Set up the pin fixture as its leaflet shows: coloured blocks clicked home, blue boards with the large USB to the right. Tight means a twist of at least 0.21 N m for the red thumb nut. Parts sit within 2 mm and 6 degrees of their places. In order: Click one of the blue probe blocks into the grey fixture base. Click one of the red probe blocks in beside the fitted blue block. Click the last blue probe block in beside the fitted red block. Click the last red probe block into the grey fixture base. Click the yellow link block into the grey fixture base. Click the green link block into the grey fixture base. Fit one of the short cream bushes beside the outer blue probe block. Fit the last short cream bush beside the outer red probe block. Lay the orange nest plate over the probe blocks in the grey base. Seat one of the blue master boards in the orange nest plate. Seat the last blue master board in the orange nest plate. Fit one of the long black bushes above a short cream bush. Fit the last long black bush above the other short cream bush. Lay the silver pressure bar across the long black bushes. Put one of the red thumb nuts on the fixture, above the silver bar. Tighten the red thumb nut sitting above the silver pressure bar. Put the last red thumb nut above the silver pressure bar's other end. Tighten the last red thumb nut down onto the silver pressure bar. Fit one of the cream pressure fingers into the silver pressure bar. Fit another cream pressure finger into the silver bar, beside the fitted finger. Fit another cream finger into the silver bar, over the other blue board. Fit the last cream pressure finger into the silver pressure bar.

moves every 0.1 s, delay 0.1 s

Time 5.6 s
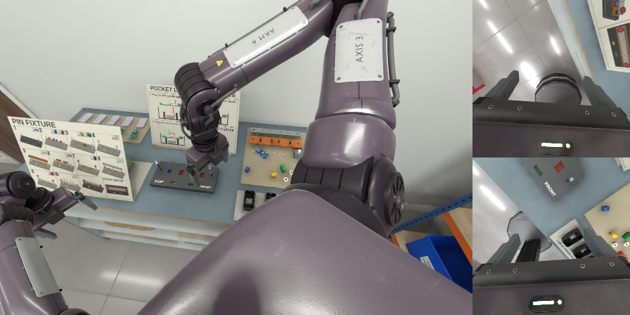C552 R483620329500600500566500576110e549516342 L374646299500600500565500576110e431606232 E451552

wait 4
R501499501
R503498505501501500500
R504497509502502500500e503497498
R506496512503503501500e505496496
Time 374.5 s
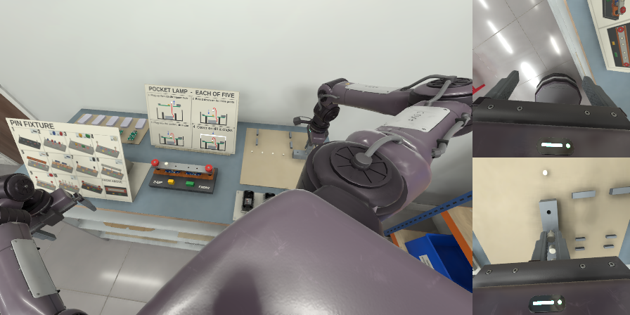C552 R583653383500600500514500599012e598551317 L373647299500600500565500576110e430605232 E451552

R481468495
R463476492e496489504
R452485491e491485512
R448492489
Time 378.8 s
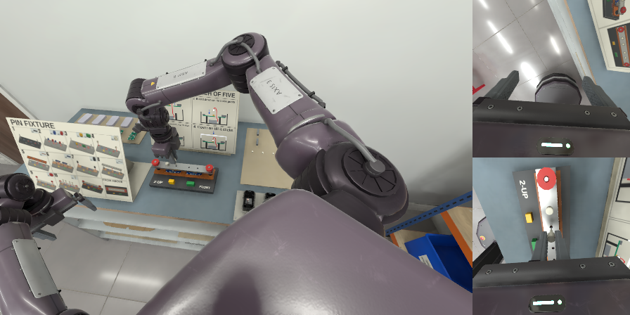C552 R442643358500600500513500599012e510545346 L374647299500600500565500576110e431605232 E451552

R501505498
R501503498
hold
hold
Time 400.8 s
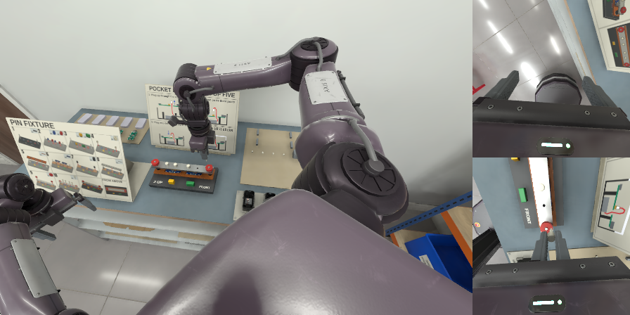C552 R472634356500600500513500599012e545547351 L374647299500600500565500576110e431605232 E451552

R479512495e473496500
R493515497
R501511499
hold
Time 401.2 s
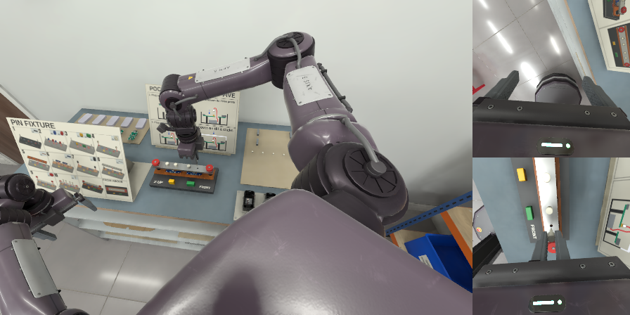C552 R464641355500600500513500599012e534545351 L374647299500600500565500576110e431605232 E451552

hold
hold
R500502497
R500505497
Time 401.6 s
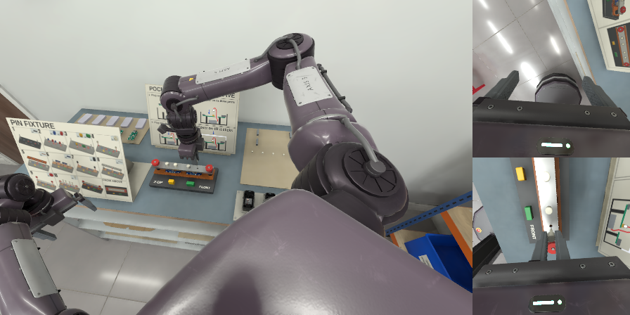C552 R464641355500600500513500599012e534546351 L374647299500600500565500576110e431605232 E451552

R500504498
R500502499
R501503499
R501505499
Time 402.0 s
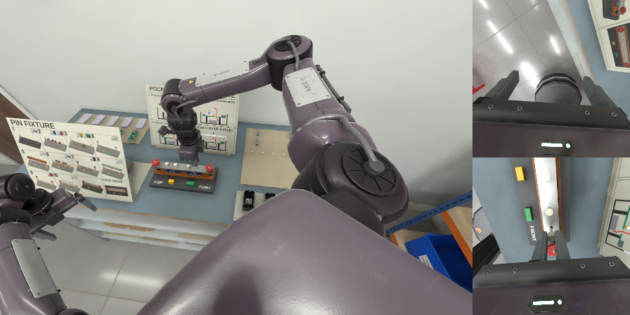C552 R464643355500600500513500599012e533547351 L374647299500600500565500576110e431605232 E451552

hold
R500500498
R500499498
hold
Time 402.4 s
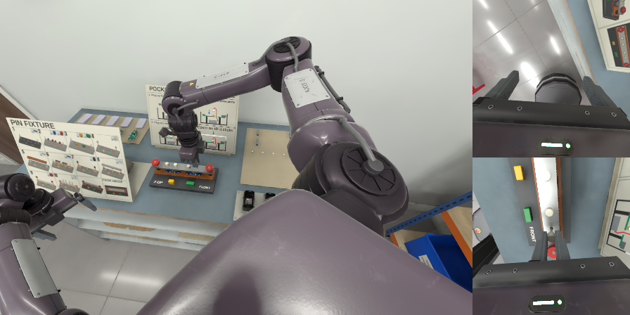C552 R464644355500600500513500599012e533547351 L374647299500600500565500576110e431605232 E451552

R500500499
R500504499
R501509499
R501511499
R500511498
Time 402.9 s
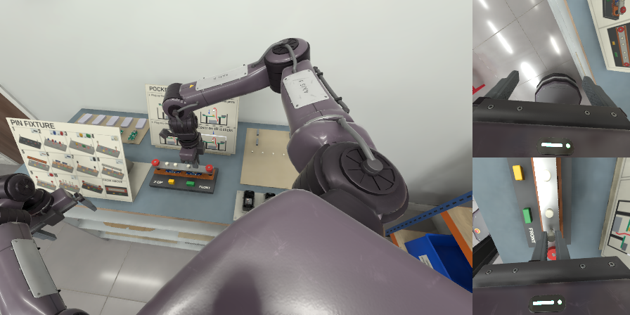C552 R464647355500600500513500599012e532548351 L374647299500600500565500576110e431605232 E451552

R500508498
R501505498
R501502498
hold
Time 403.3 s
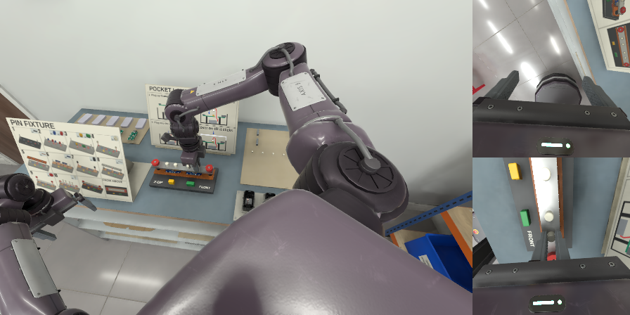C552 R464651355500600500513500599012e532550351 L374647299500600500565500576110e431605232 E451552

hold
R500499499500500499510
hold
hold
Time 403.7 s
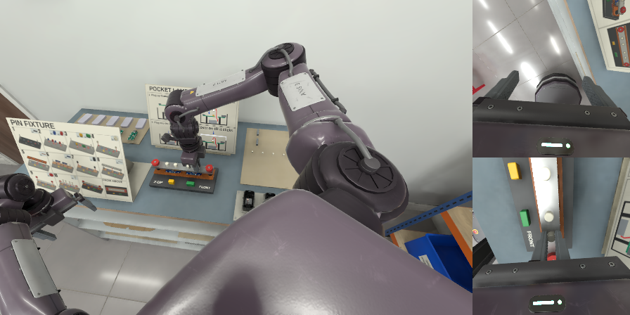C552 R464651355500600500513500599012e531550351 L374647299500600500565500576110e431605232 E451552

hold
hold
hold
hold
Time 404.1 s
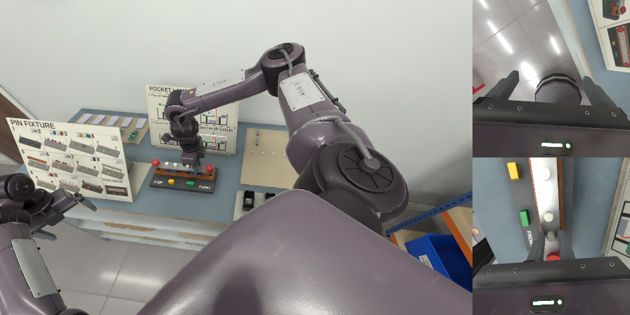C552 R464651355500600500513500599022e531550351 L374647299500600500565500576110e431605232 E451552

hold
hold
R501499498
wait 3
R500491499
R500481498
R500472496e503487500
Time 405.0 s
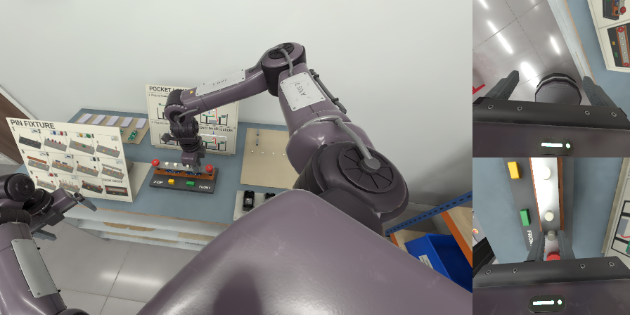C552 R464648355500600500513500599022e532549351 L374647299500600500565500576110e431605232 E451552

R500467492500500500540e501484499
R498465482500500500540e498479498
R496467471500500500540e495476497
R496475463500500500540e491478496
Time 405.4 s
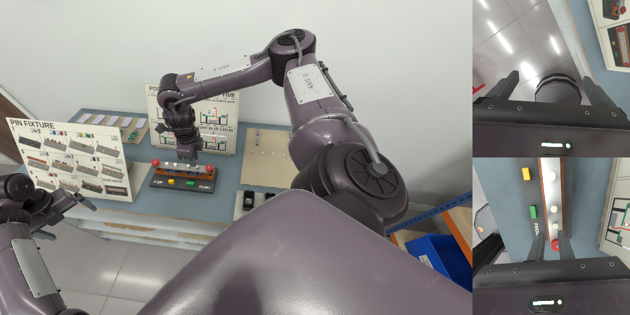C552 R463635349500600500513500599022e533540350 L374647299500600500565500576110e431605232 E451552

R496483459500500499540e487484496
R495488462500500499540e485485496
R496491468500500500540e487487496
R498493475499500500540e490492497
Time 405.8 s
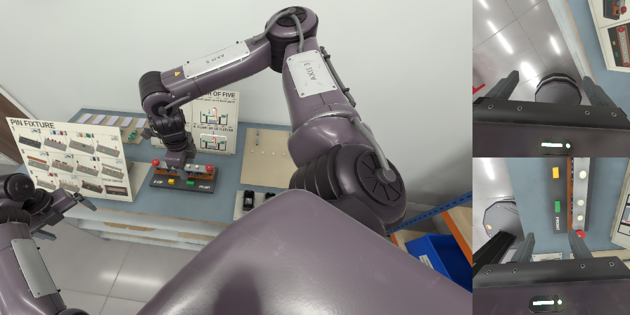C552 R461628335500600501513499599065e529534349 L374647299500600500565500576110e431605232 E451552

R499495482499500500531
R499497490
hold
hold
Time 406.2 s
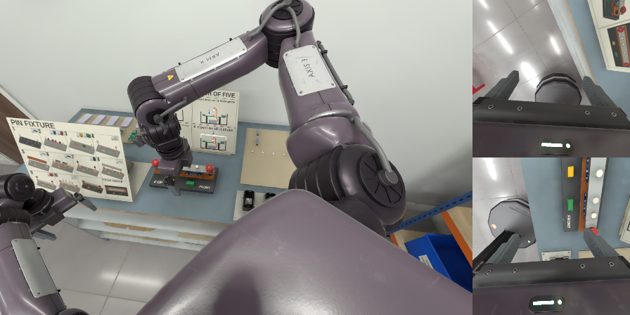C552 R460626328500600500513500599110e527532348 L374647299500600500565500576110e431605232 E451552

hold
hold
hold
hold
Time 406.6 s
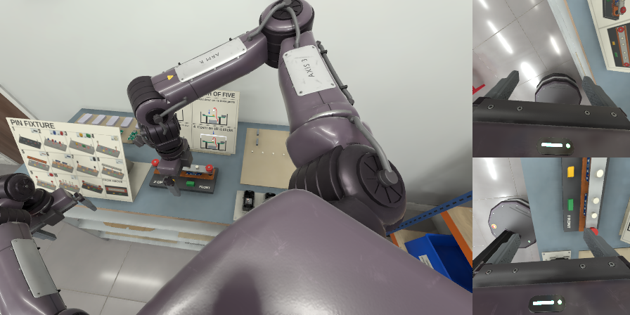C552 R460626328500600500513500599110e527532348 L374647299500600500565500576110e431605232 E451552

hold
hold
hold
hold
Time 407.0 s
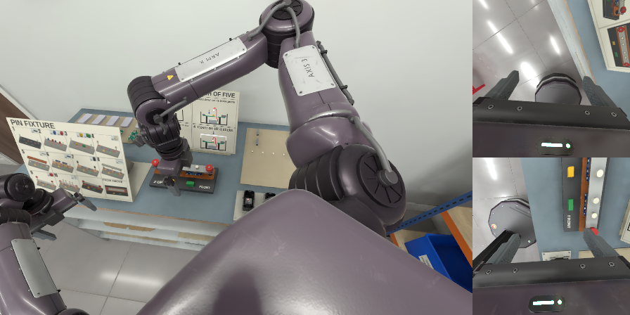C552 R460626328500600500513500599110e527532348 L374647299500600500565500576110e431605232 E451552

done
